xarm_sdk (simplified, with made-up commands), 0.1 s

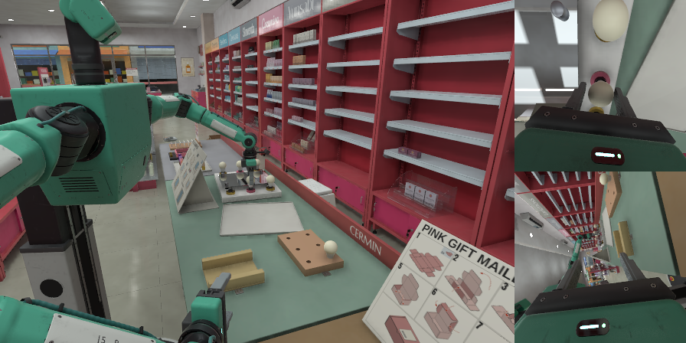R 412 -350 183, 22 96 -16, 0 -16 -99, 74. L 477 616 93, 0 -1 -100, 12 -99 1, 54. Base. Camera 465 -875 618, 3 95 -30, 100 -4 -2
right.set_servo_cartesian([412.3, -349.7, 182.9, -99.2, -2.3, -12.3])
right.set_gripper_position(573)
left.set_servo_cartesian([477.3, 615.6, 92.5, 179.6, -0.1, 6.8])
left.set_gripper_position(414)
base.move(0.0, 0.0, 0.0)

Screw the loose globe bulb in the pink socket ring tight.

right.set_servo_cartesian([412.5, -349.5, 182.9, -99.1, -2.2, -12.3])
left.set_servo_cartesian([477.3, 615.5, 92.6, 179.6, 0.0, 33.8])
base.move(0.1, -0.1, 0.0)
